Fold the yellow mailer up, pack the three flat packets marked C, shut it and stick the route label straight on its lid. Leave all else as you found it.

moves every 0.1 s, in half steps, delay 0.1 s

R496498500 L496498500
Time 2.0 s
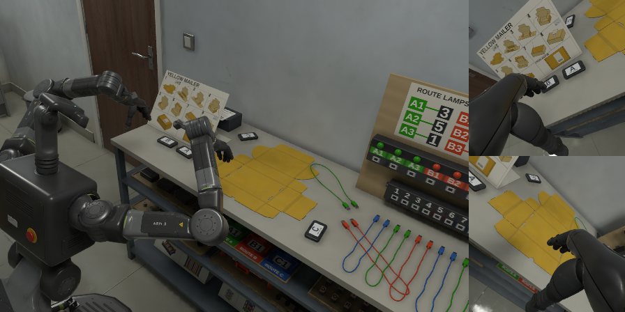C532 R492686526500600500555501584096t515488623i521606624m504606625r487607622l472604602e494680442 L414680586500600500445500416096t515512623i521394624m504394625r487393622l472396602e329656590

R496490498 L496490498e506504502
R496474496e500492506 L496476496e512506504
R496456496502500498500e498482510 L496458494502500498500e516500501
R496444496e496472512 L494444494e518492497
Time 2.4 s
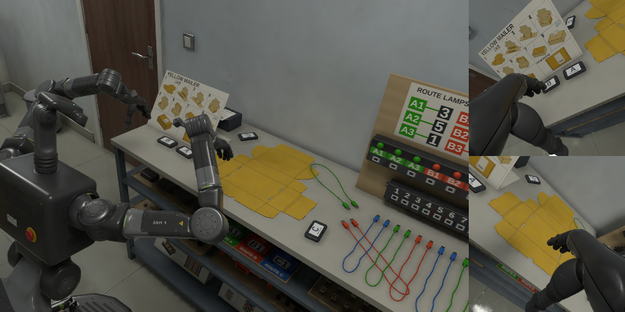C532 R492682526500600500555500584096t515488623i521606624m504606625r487607622l472604602e494679442 L414676585500600500445500416096t515512623i521394624m504394625r487393622l472396602e330657590

R494444496e494464512 L494444496e518486493
R496452498e494466508 L496454500e514484493
R498458502e494464504 L498460502e512478494
R498460502e492460500 L500460502e510476492
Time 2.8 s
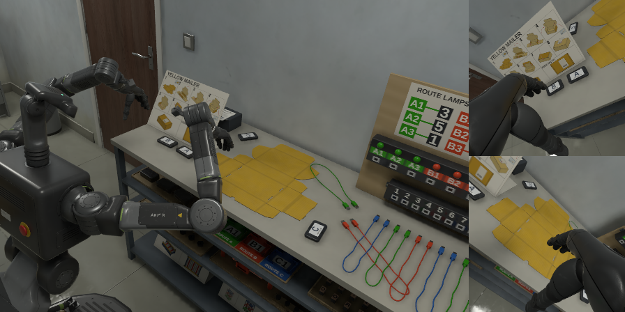C532 R492672525500600500555500584096t515488623i521606624m504606625r487607622l472604602e493673445 L413666585501600501445501416096t515512623i521394624m504394625r487393622l472396602e333654589

R498456502e492458500 L498456500e510478492
R498456500e492460502 L498456500e512480492
R498458502500500500500e492460502 L498460502e512484492
R498470502e494464496 L500472504e514492493
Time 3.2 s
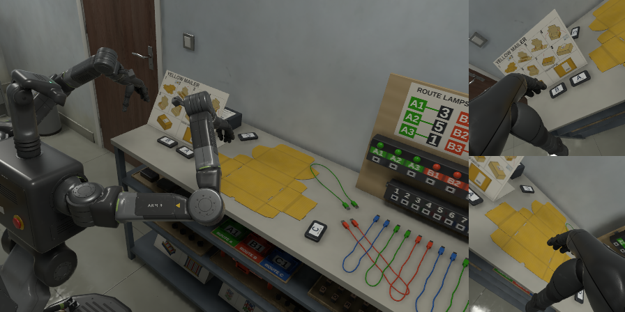C532 R492663526500600500555500584096t515488623i521606624m504606625r487607622l472604602e492664445 L414657585501600501445501416096t515512623i521394624m504394625r487393622l472396602e335650587

R498486504e496482498 L500490504498500502500e516510497
R500498502 Le514512497
L498500500500500500500
R496496498500500500500 L496496498
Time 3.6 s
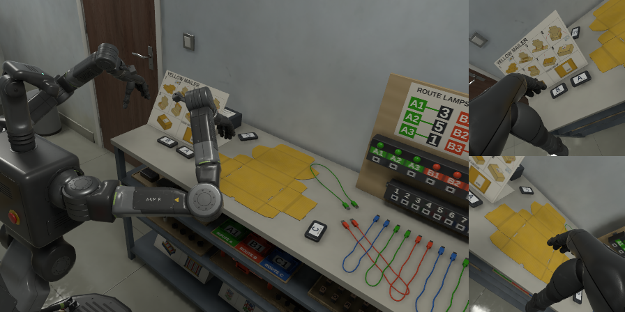C532 R493661526500600500555500584096t515488623i521606624m504606625r487607622l472604602e491660444 L414655586500600500445499416096t515512623i521394624m504394625r487393622l472396602e338650586

hold
hold
B501499499
B505493495
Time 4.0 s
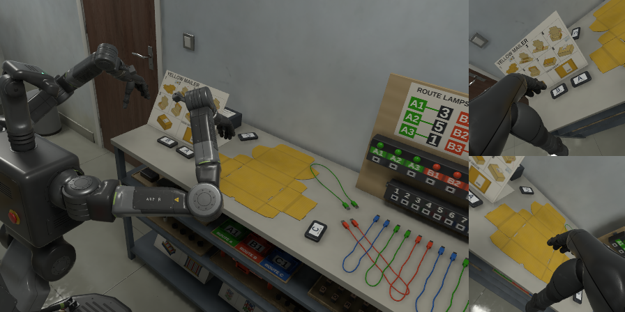C532 R492661526500600500555500584096t515488623i521606624m504606625r487607622l472604602e491660444 L414655586500600500445500416096t515512623i521394624m504394625r487393622l472396602e337650586

B510483488
B517472480
B522462474
B527454468
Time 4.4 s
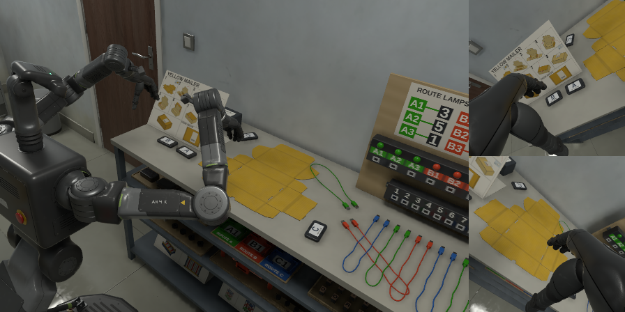C532 R506661519500600500559500581096t515488623i521606624m504606625r487607622l472604602e501660436 L431655582501600500441500419096t515512623i521394624m504394625r487393622l472396602e356650586

B530448464
B532445461
B533442460
B533443460
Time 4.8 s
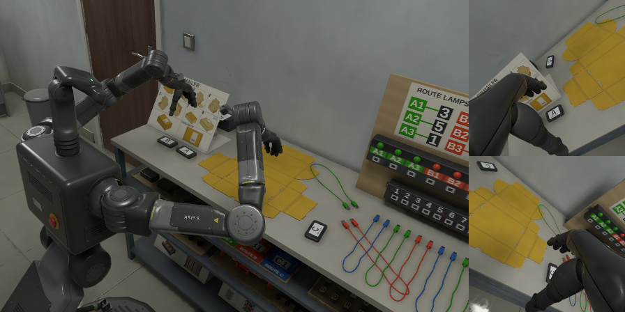C532 R538661500500600500568500574096t515488623i521606624m504606625r487607622l472604602e523660419 L471655571500600500432500427096t515512623i521394624m504394625r487393622l472396602e395650584

B533444461
B530448463
B527453467
B522462473
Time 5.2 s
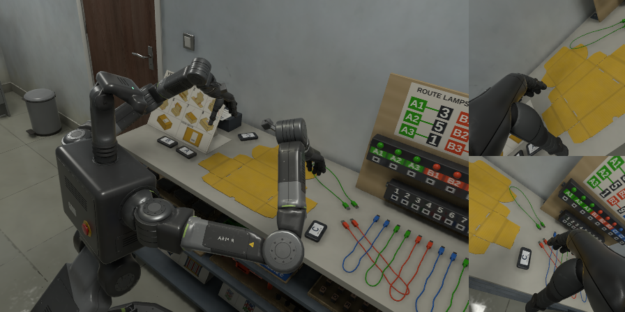C532 R567662477499600500575500566096t515488623i521606624m504606625r487607622l472604602e542660399 L507655556500600500425500434096t515512623i521394624m504394625r487393622l472396602e433650577

B518471479
B512481486
B506491494
hold
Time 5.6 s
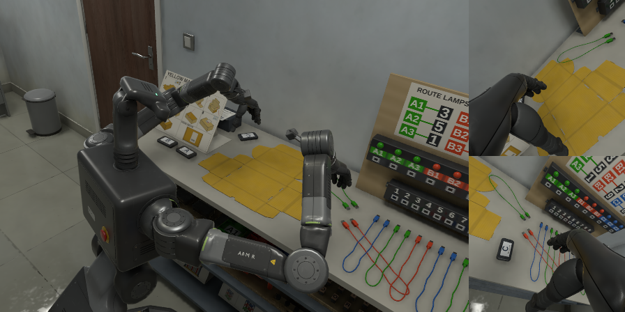C532 R577661468500600500578500562096t515488623i521606624m504606625r487607622l472604602e549659391 L521655549500600500422500438096t515512623i521394624m504394625r487393622l472396602e448650574

hold
hold
hold
hold
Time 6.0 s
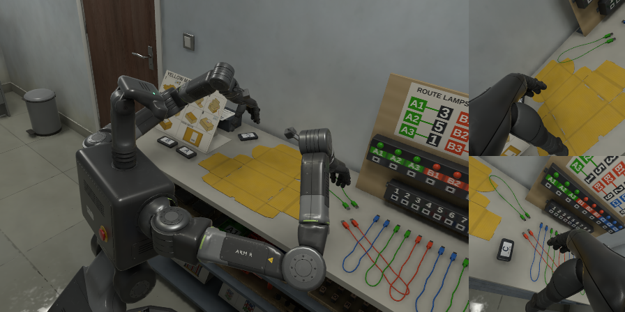C532 R576661468500600500578500562096t515488623i521606624m504606625r487607622l472604602e549660391 L520655550500600500422500438096t515512623i521394624m504394625r487393622l472396602e448650574

hold
hold
hold
hold
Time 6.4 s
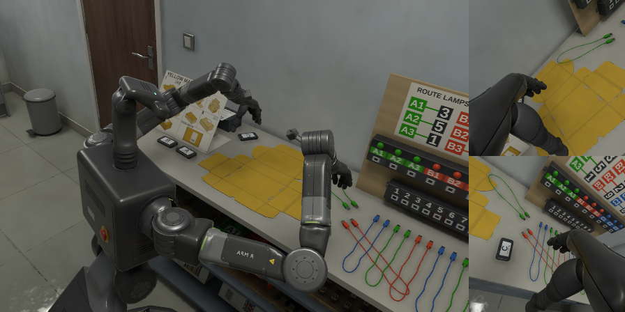C532 R576661468500600500578500562096t515488623i521606624m504606625r487607622l472604602e549660391 L521655549500600500422500438096t515512623i521394624m504394625r487393622l472396602e448650574

hold
L485526529500498502500e467502521
L472552559498496502500e429498541
L463568581496494502500e410498547
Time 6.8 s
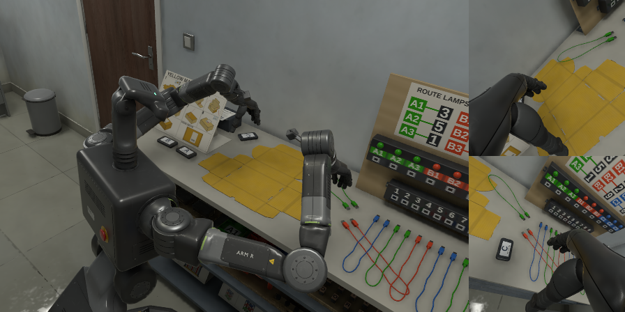C532 R577661468500600500578500562096t515488623i521606624m504606625r487607622l472604602e549660391 L519659553499600500422499437096t515512623i521394624m504394625r487393622l472396602e446650575

L463566579496496502500e421516539
L463570575496496504500e431534533
L467568571496496504500
L467566573496496502500
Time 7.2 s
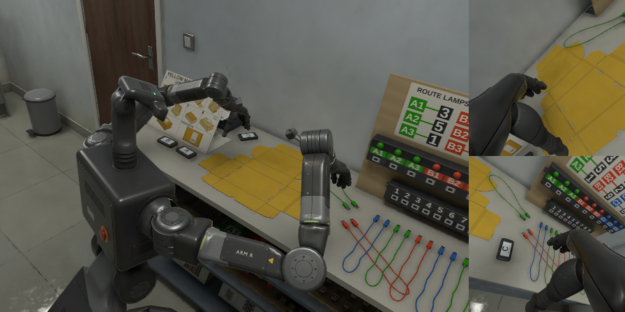C532 R576661468500600500578500562096t515488623i521606624m504606625r487607622l472604602e549660391 L512673569497600497424496435096t515512623i521394624m504394625r487393622l472396602e430653583

L467566573498496502500
L465566575498494502500
L465568575496494504500
L465568577
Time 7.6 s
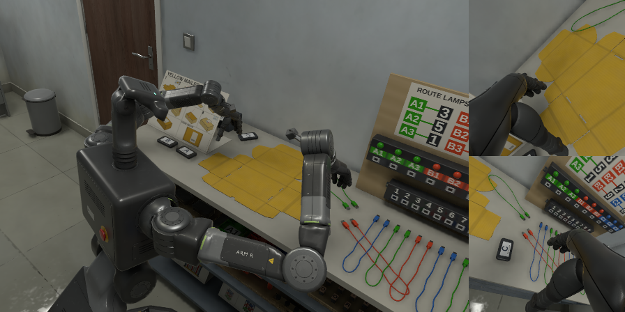C532 R576661468500600500578500562096t515488623i521606624m504606625r487607622l472604602e549660391 L505689585495600494427492432096t515512623i521394624m504394625r487393622l472396602e416663587

L467568575498496502500
L467566573498494502500
L467568571498494504500
L475568567498496502500
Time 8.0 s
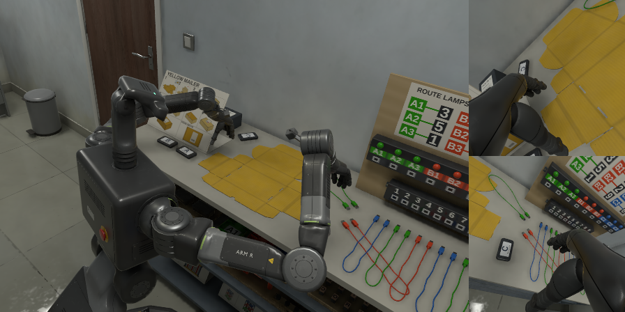C532 R576661468500600500578500562096t515488623i521606624m504606625r487607622l472604602e549660391 L498703601492599492430489430096t515512623i521394624m504394625r487393622l472396602e407670588

L486570559498498502500
L502574546
L513572534
L513544518
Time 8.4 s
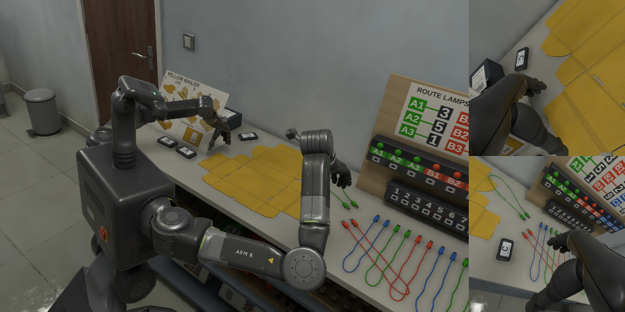C532 R576661468500600500578500562096t515488623i521606624m504606625r487607622l472604602e549660391 L498718611491599491430487429096t515512623i521394624m504394625r487393622l472396602e407675588

L504514506
hold
hold
L498498498
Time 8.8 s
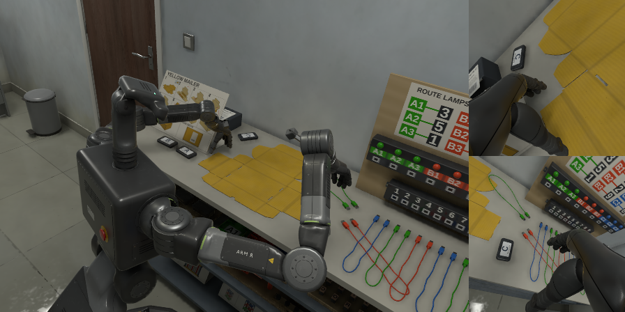C532 R576661468500600500578500562096t515488623i521606624m504606625r487607622l472604602e549660391 L499721612491599491430488429096t515512623i521394624m504394625r487393622l472396602e407676587

hold
hold
L498496498
hold
hold
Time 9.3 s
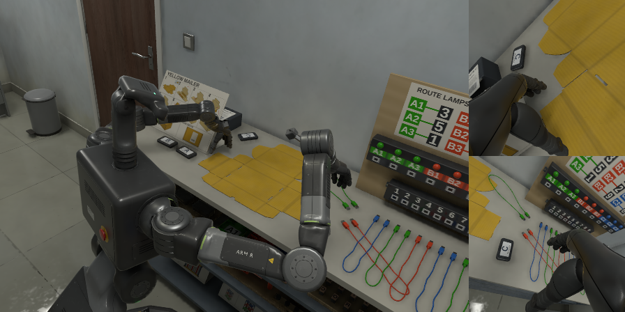C532 R576661468500600500578500562096t515488623i521606624m504606625r487607622l472604602e549660391 L499721612492599491430488429096t515512623i521394624m504394625r487393622l472396602e407676587

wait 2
R498500502502500502500
R496504508504502504500
R493508518508502510500
R489512528513502516500
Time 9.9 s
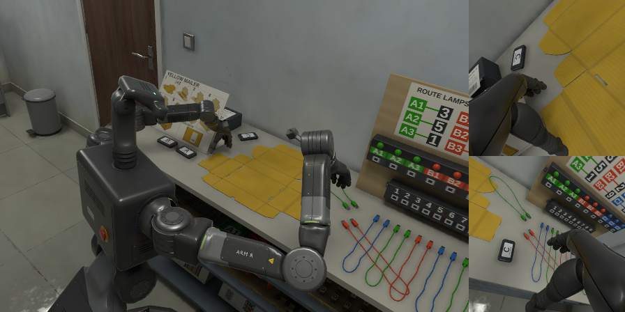C532 R576662470497600503579501562096t515488623i521606624m504606625r487607622l472604602e549660391 L499720612492599491430488429096t515512623i521394624m504394625r487393622l472396602e407676587

R487518539517504521500
R484524549521508529500
R480526559525510535500e504518512
R475528567530514543500e505520514
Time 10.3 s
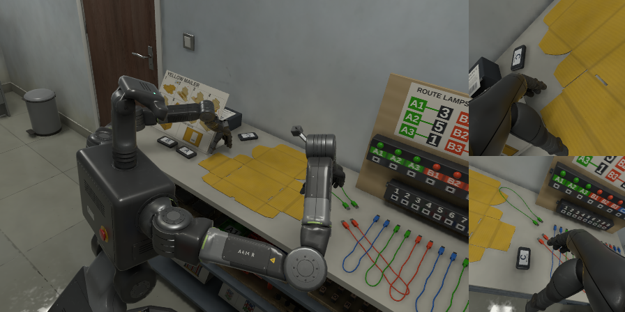C532 R573666479481597515580507559096t515488623i521606624m504606625r487607622l472604602e550663393 L499720612492599491430488429096t515512623i521394624m504394625r487393622l472396602e407676587

R473528571532518551500e505526518
R471530575532520559500e505534522
R471528579533524567500e505536524
R473526581533528577500e503542522
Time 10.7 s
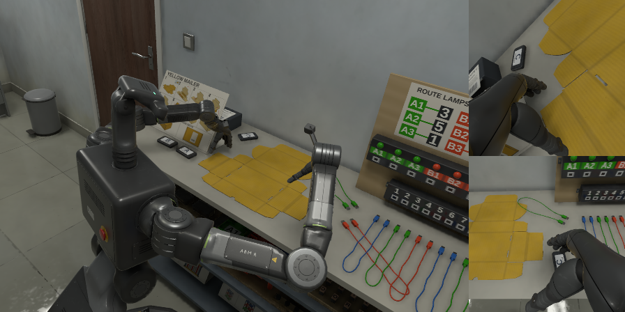C532 R565672497447573542581529551096t515488623i521606624m504606625r487607622l472604602e551670398 L499721612492599491430488429096t515512623i521394624m504394625r487393622l472396602e407676587

R477520581533534587500e501546524
R483516581532538595500e499548526
R489508582530540605500e497550526
R497496584530540617500e497546530
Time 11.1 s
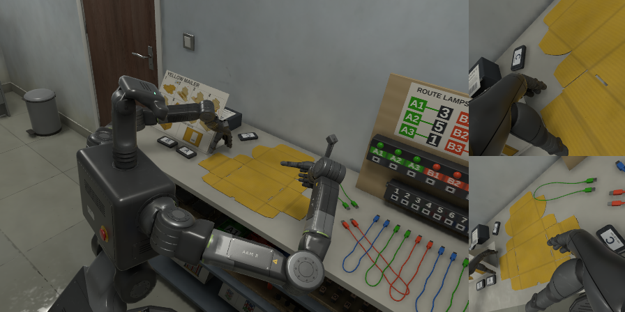C532 R561674513430527566565562544096t515488623i521606624m504606625r487607622l472604602e552677402 L499720612492599491430488429096t515512623i521394624m504394625r487393622l472396602e407676587

R505474588531540625500e497538536
R511452584531536625500e500522540
R519438577529530619500e502508542
R529438569524528615500e506496544
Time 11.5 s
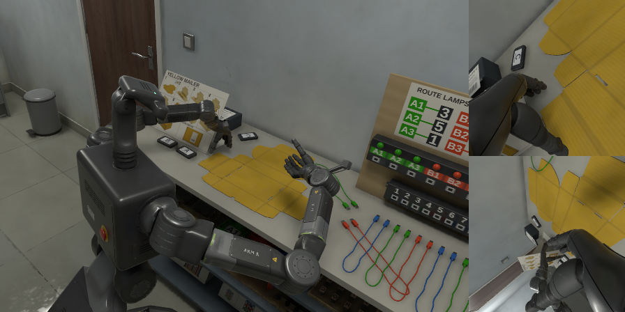C532 R564665532458458580508586550096t515488623i521606624m504606625r487607622l472604602e551684409 L499720612492599491430488429096t515512623i521394624m504394625r487393622l472396602e407676587

R540446565520526615500e506490546
R550464560516526617500e506486546 L500496498
R556488558513528620500e504482548
R560516552507530622500e502482544
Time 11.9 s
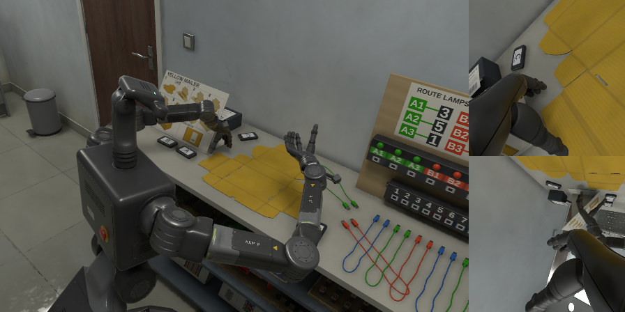C532 R576656545520437575454562564096t515488623i521606624m504606625r487607622l472604602e552683419 L499720612492599491430488429096t515512623i521394624m504394625r487393622l472396602e407676587

R558540546503530620500
R552564540498532618500
R539582533496534614500e500476546
R527592523492540610500
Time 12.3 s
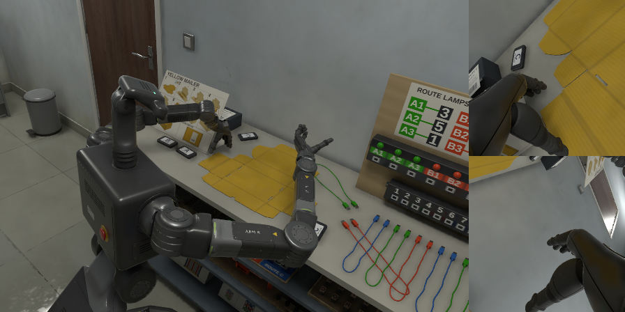C532 R589668555574479563438512577096t515488623i521606624m504606625r487607622l472604602e552679428 L499720612492599491430488429096t515512623i521394624m504394625r487393622l472396602e407676587

R511592518492542602500
R497564514493544588500
R486532513495544572500
R490496508498542558500
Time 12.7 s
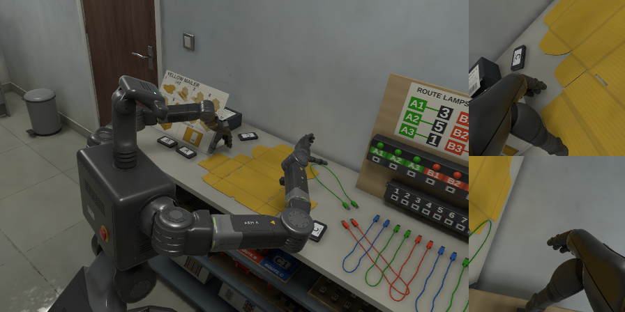C532 R592687558584539538467482592096t515488623i521606624m504606625r487607622l472604602e551676438 L499720612492599491430488429096t515512623i521394624m504394625r487393622l472396602e407676587

R502488498500544552500e482492555
R515498481502546556500e482504547
R519520467502546562500e483512539
R516538457500544564500e487516529
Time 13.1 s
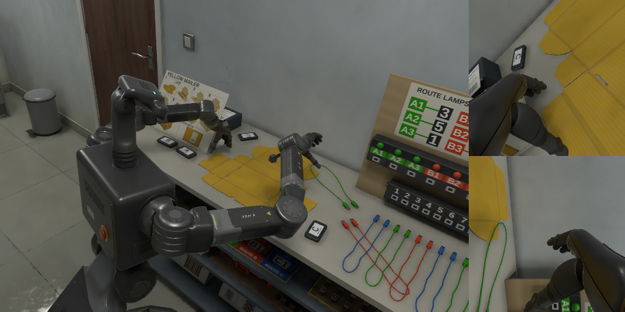C532 R593689555566574511511476596096t515488623i521606624m504606625r487607622l472604602e547675450 L498720612492599491430488429096t515512623i521394624m504394625r487393622l472396602e407676587

R504548454496540564500e487516525
R494548456496536562500e489514522
R485546463496532558500e489512518
R479542467496526552500e491512518
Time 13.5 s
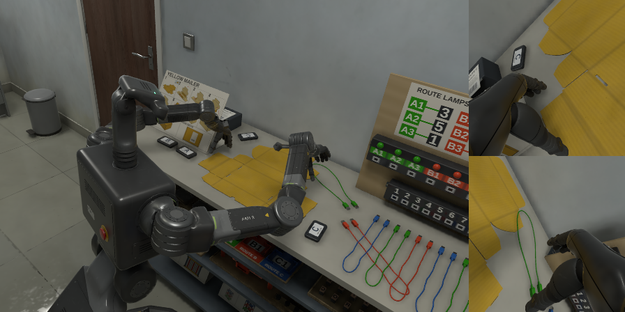C532 R592699547533594497541489590096t515488623i521606624m504606625r487607622l472604602e546677453 L499720612492599491430488429096t515512623i521394624m504394625r487393622l472396602e407676587

R477532473496520544500e491510516
R477526475495516538500
R479520481495512530500
R483514487497508522500
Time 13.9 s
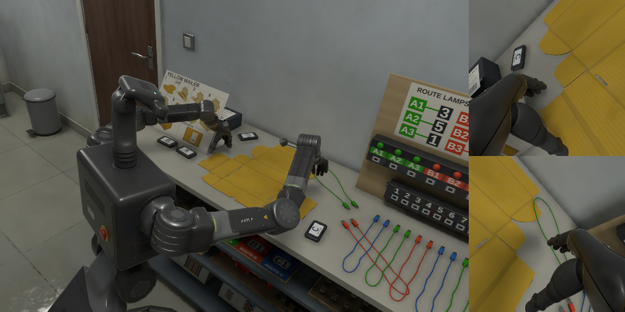C532 R586707541502600491554506584096t515488623i521606624m504606625r487607622l472604602e544680456 L499720612492599491430488429096t515512623i521394624m504394625r487393622l472396602e407676587

R490508490499506514500
hold
R498498496
hold
